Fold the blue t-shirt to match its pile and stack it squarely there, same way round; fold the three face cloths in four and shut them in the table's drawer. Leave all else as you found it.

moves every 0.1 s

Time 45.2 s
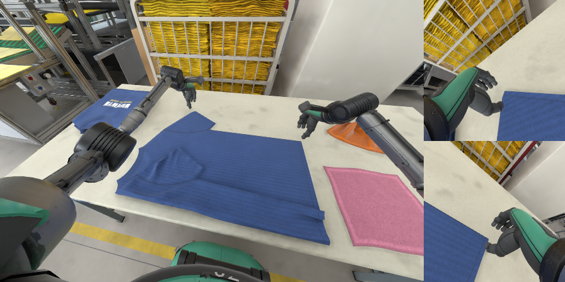C549 R588603351500600503521497598044t515517624i521576626m504576625r488577622l473579610e606573245 L471603408501600503480504402044t515483624i521424626m504424625r488423622l472421609e435565304 E512541

hold
hold
E497506
E488523
E478542
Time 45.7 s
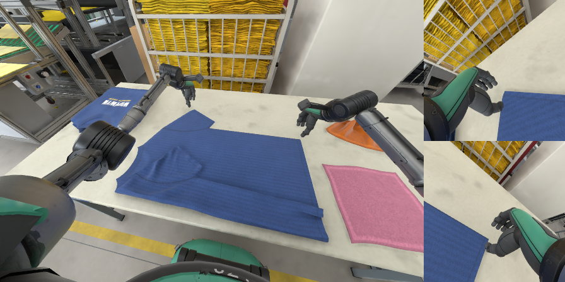C550 R587603352500600503519497598044t515517624i521576626m504576625r488577622l473579610e606572246 L469603408501600503481504402044t515483624i521424626m504424625r488423622l472421609e434565304 E511543

E475549
E481537
hold
hold
hold
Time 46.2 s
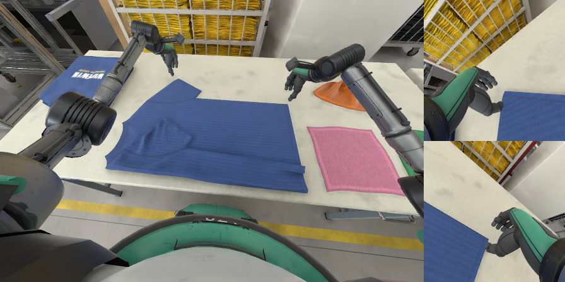C560 R576600362500600503511497599044t515517624i521576626m504576625r488577622l473579610e604569258 L454600407501600503489504401044t515483624i521424626m504424625r488423622l472421609e428562300 E506553

hold
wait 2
R500502500 L501502501
R501505501 L502504502
R501511501 L503509504
R501515502 L505512505
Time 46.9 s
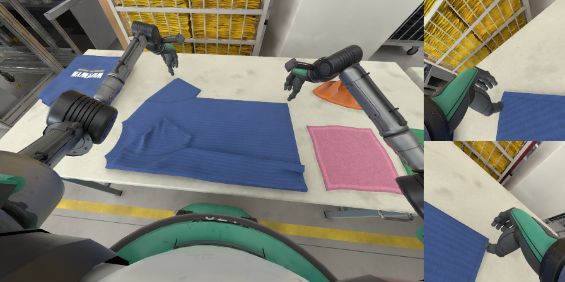C560 R576602362500600503511497599044t515517624i521576626m504576625r488577622l473579610e604570258 L454602408501600503490503401044t515483624i521424626m504424625r488423622l472421609e430561301 E506553

R501518502 L504515505
R501518502 L502515504
R500517501 L501517502
R500516500 L500516500
R500512500 L500513500
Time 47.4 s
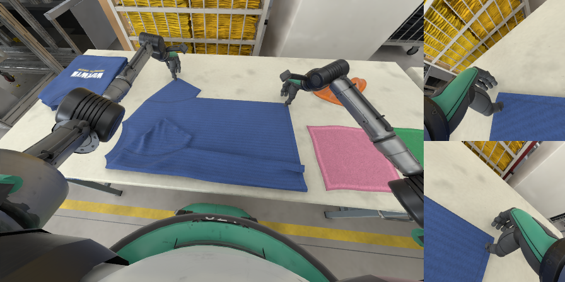C560 R576611363500600503510497599044t515517624i521576626m504576625r488577622l473579610e602572257 L455610410501600503490503401044t515483624i521424626m504424625r488423622l472421609e433561302 E506553

R500508500 L500508500500500501500
R500504500 L500503500
hold
hold
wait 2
L500500500
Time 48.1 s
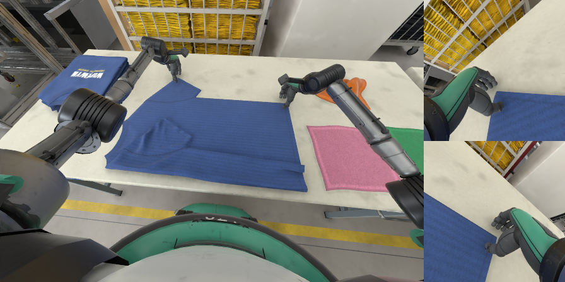C560 R576613363500600503510497599044t515517624i521576626m504576625r488577622l473579610e602573257 L455612410500600503490503401044t515483624i521424626m504424625r488423622l472421609e434561302 E506553

R500501500 L500501500
R500502500 L500502500
R500504500 L500503500
R500503500 L500503500
R500503500 L500503500
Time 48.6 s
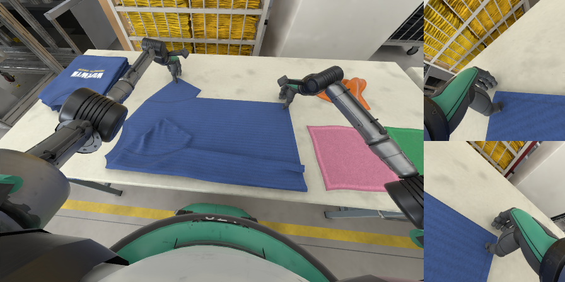C560 R576615363500600503510497599044t515517624i521576626m504576625r488577622l473579610e602574257 L455613410500600503490503401044t515483624i521424626m504424625r488423622l472421609e435561302 E506553

R500503500 L500504500
R500504500
R500505500
L500504500
R500504500 L500505500
Lt501500501
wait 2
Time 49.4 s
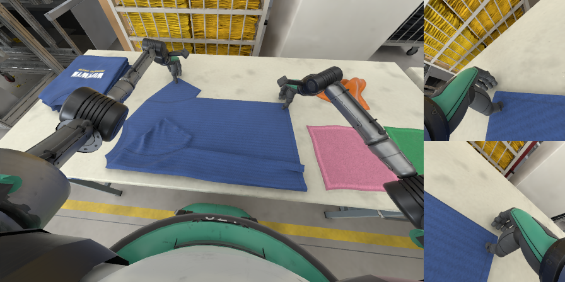C560 R576615363500600503510497599044t515518624i521576626m504576625r488577622l473579610e601574258 L455613411500600503489503401044t514482625i521424626m504424625r488423622l472421609e435561303 E506553

Rt500505500i500494500m500495500r500495500l500497500 Lt501495500i500505500m500505500r500506500l500504500
hold
Ri500494500m500495500r500495500 L500505500t500494500i500505500m500505500r500506500l500504500
Rt501504500i500494500m500495500r500495500l500497500 Li500506500m500505500r500506500l500504500
Rt501504500i500494500m500495500r500495500 Lt501495500i500505500m500505500r500506500l500504500
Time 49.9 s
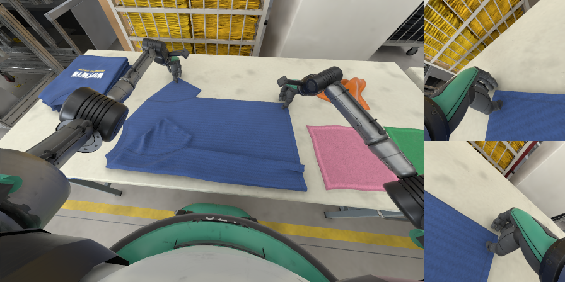C560 R576615363500600503510497599033t515521624i521568626m504569625r488570622l473575610e601574258 L455613410500600503489503401033t514479625i521432626m504431625r488432622l472427609e435561303 E506553

Ri500494500m500495500r500495500l500497500 Lt501494500i500506500m500505500r500506500l500505500
Rt500504500i500494500m500495500r500495500l500497500 Lt501494500i500506500m500505500r500506500l501505500
Rt500504500i500494500m500495500r500495500l500497500 Lt501493500i500506500m500505500r500506500l501505500
Rt500505500i500493500m500495500r500495500l500496500 Lt501493500i500506500m500505500r500506500l500505500
Rt500505500i500493500m500495500r500495500l500495500 Lt501493500i500506500m500505500r500506500l500505500
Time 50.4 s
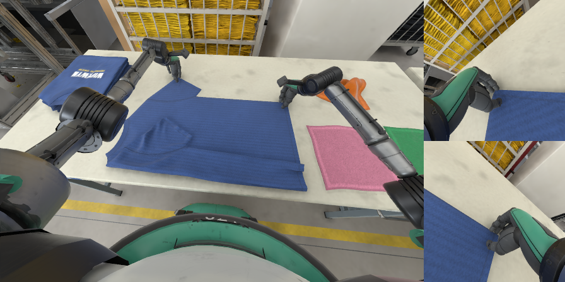C560 R576615363500600503510497599021t515524624i521559626m504561625r488562622l473570610e601574258 L455613410500600503489503401018t514473625i521440626m504438625r488441622l472434610e435561303 E506553

Rt500505500i500493499m500495500r500495500 Lt501493500i500506500m500505500r500506500l500506500
Rt500505500i500493499m500495500r500495500l500494500 Lt501492500i500506500m500505500r500506500l500506500
Rt500506500i500494499m500495500r500494500l500494499 Lt501492499i500506499m500506499r500506499l500506500
Rt501506500i500495500m500495500r500494500l500494499 Lt500492499i500507499m500506500r500506499l500506500
Rt501506500i500496500m500495500r500494500l500494500 Lt500492499i500506499m500505500r500506500l500506500
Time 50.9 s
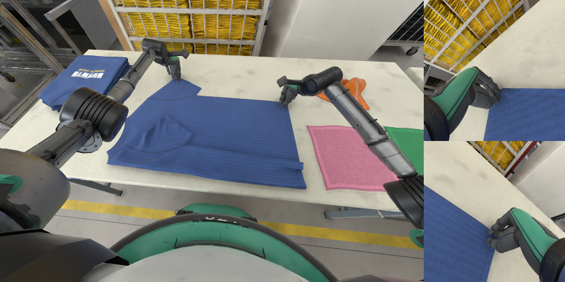C560 R576615363500600503510497599007t515530625i521550625m504554626r487553622l472561609e601574258 L455614410500600503489503401001t514464625i521449626m504447625r488450621l472443610e435561303 E506553

Rt500506500i500497499m500495500r500494500 Li500505499m500505500l500506500
Rt500507500m500494500r500494500l500495500 Lt501497500m500506500l500506500
Rt500507500m500495500l500494500 Lt501492497i499505498m500502499l501505499
Rt500508500l500494500 Lt503479492i498511495m501504497
Rt501509499l500495500 Lt504468486i498518492m501506496
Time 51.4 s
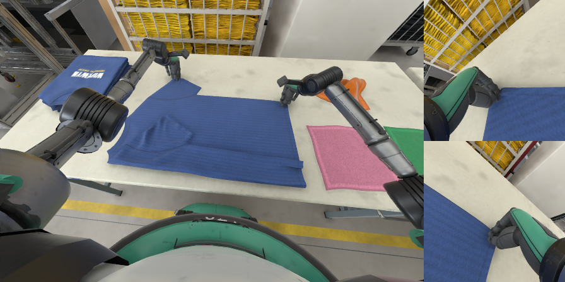C560 R576615363500600504510497599000t514535626i521545624m504548626r487547622l472553609e602574258 L455614410500600503489503401000t514461624i520449626m504452624r488453622l473451609e435561302 E506553

Rt501511499l501495500 Lt505465483i498520490m501507496
Rt501511498 L499505501
Rt501511498
R501504501t502517494i500494498m501496498 L500505500
Rt504528488i499488495m501493496
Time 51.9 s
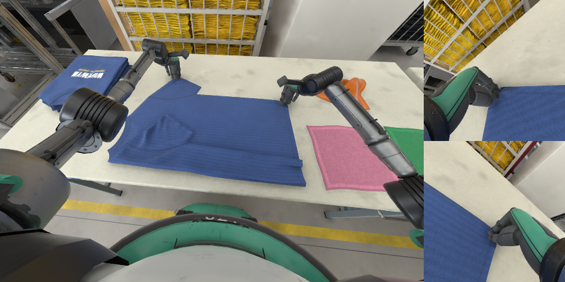C560 R576615363500600503510497599000t514540626i521547625m504547625r487547622l473549609e601574258 L455614411500600504489504401000t514458624i522449626m505453624r488453622l473451609e435561302 E506553

R501504501t505537481i497483491m501491494 Li497521490
Rt506534482i498482491
R501504500 L500506500
hold
L500505500
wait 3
R501502501t505526487i498485493m501495497r500503500l499502500 L500503500t504474487i497517492m500502498r500497500l499497501
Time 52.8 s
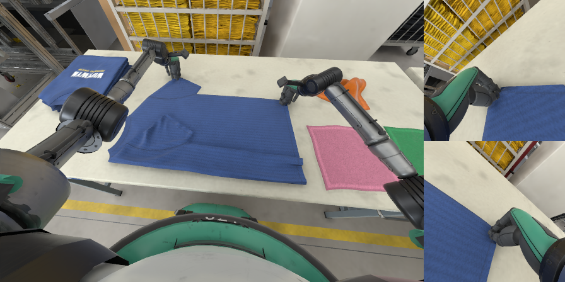C560 R576615363500600504510496599000t514544624i521549625m504547625r487547622l473549609e602574258 L455614411500600504489504401000t514458624i522449626m505454623r488453622l473451609e435561302 E506553

R501500501t503505496i500501499m500510501r499514502l496512501 L500501500t502493496i499498500m499489502r499486502l497490502
R500498501t502483500i501522502m499525503r499523502l497524501 L500500499t501517501i499484501m499479503r499477502l498479502
R500496500t502479501i501523501m500529503r499526500l501527500 L500498499t502521501i500476500m499476502r499471501l500478500
R500495499499500499500t501474501i500525499m500522499r501518498l503517499 L499497499499500500500t502529501i499478499m500481500r501482498
R500495499t500484501i499513499m501515497l502508499 L499496498i499482498m500483499l500489499
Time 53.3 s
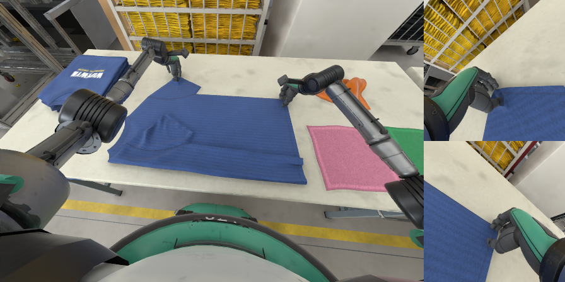C560 R576614363501600503511497599033t516525624i522571626m504575627r487574623l472576610e602573257 L455613410500600503490503401032t516476625i522428626m504430625r487425623l471428610e434561302 E506553

R499497499i499505499m500503498l501503499 L500496497t499508500i499494499m500493500l501493499
R499498497m500499500 L500498496499500500500t499500500i500499500m500498500
R500499496499500500500 L500498496
R500499496 L500499495t500498500i500502500
R499499497 L500499495i500501500
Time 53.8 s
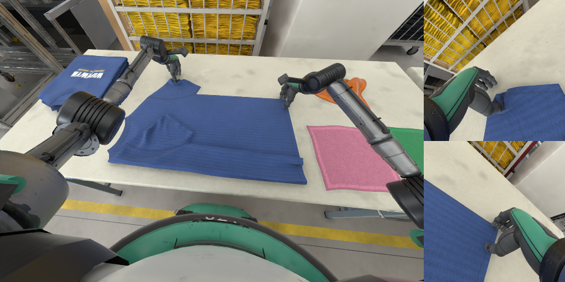C560 R576613362501600502510498599045t515517625i521577625m504577625r488577622l472579609e602573257 L455612408500600502489502401045t515483624i521423625m504423625r488423622l472421609e433563301 E506553

R498499497 L500500495499500500500
R499499497499500500500 L500499495
R499500496 L500500495
hold
hold
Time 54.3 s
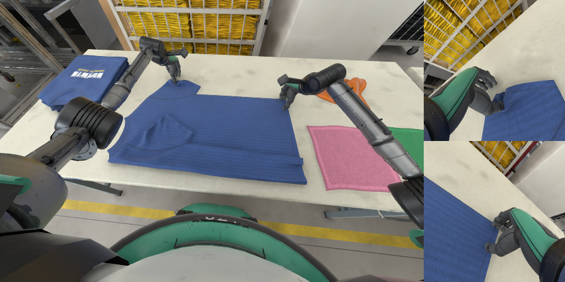C560 R575613360501600501510499599045t515517625i521577625m504577625r488577622l472579609e603573256 L455612406500600501489501401044t515483624i521423625m504423625r488423622l472421609e431565299 E506553

hold
hold
L500498501
L500497502
L501495503
L501493503
